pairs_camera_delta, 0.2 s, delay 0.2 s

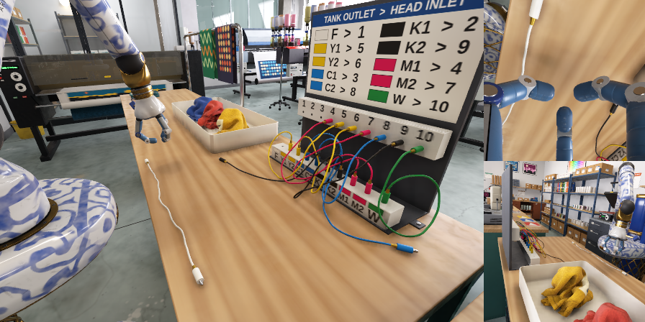R -266 -67 780, 17 84 51, 91 -33 24, 24, tips 0 -20 133, 17 10 133, -17 10 133. Base. Camera 1190, -3 -90 -44

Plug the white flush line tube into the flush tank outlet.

position x=-61 y=+31 z=+35 rotation rx=-5.3 ry=-11.4 rz=+3.1 grip=+1 thumb thumb_x=+0 thumb_y=-1 thumb_z=+0 index index_x=+0 index_y=+0 index_z=+0 middle middle_x=+0 middle_y=+0 middle_z=+0 | base forward=+0 left=+0 turn_left=+0.0
